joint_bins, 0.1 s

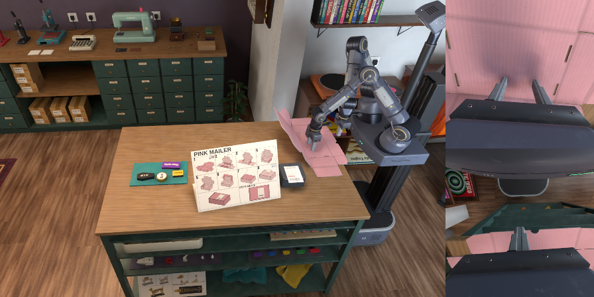R joints -31 40 7 130 -44 30 75, 280 -34 40, 0 0 -100, -6 100 0, 0. L joints -52 66 -48 95 36 44 -1, 470 37 17, 0 0 -100, -6 100 0, 54. Torso joints 560. Base. Camera 1116 1432 1249, -6 -75 -66, -100 8 1

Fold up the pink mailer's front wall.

128 128 128 128 128 128 128 0 130 130 129 126 128 128 128 125 128 128 128 128
